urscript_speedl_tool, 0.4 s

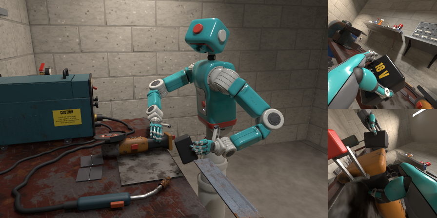R -28 388 872, -10 80 -59, 23 -55 -80, 38, tips 10 8 82, 14 56 83, 2 57 83, -8 58 80, -19 52 72. L 90 332 749, -98 -17 8, 3 26 96, 63, tips -3 2 80, 14 -84 73, 0 -78 79, -9 -85 71, -20 -81 57. Camera 432, 0 28 96, 100 0 0

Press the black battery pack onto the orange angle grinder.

speedl(in_tool([0.000, 0.000, 0.000, 0.00, 0.00, 0.00]), a=5) # right
rq_move(161) # right
set_thumb([0.000, 0.000, 0.000]) # right
set_index([0.000, 0.000, 0.000]) # right
set_middle([0.000, 0.000, 0.000]) # right
set_ring([0.000, 0.000, 0.000]) # right
set_little([0.000, 0.000, 0.000]) # right
speedl(in_tool([0.022, 0.162, -0.024, 0.35, 0.35, 0.06]), a=5) # left
rq_move(23) # left
set_thumb([0.000, 0.000, 0.000]) # left
set_index([0.000, 0.000, 0.000]) # left
set_middle([0.000, 0.000, 0.000]) # left
set_ring([0.000, 0.000, 0.000]) # left
set_little([0.000, 0.000, 0.000]) # left
